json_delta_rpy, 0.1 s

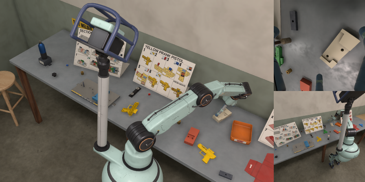R 628 -185 92, 16 45 -88, -30 -83 -47, 142, tips 0 -91 141, 78 46 141, -78 45 141. Base. Camera -757 -507 1444, 59 43 -68, 59 -81 0

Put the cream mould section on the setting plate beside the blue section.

{"arm": {"position": {"x": 0.1, "y": 0.4, "z": -1.0}}}
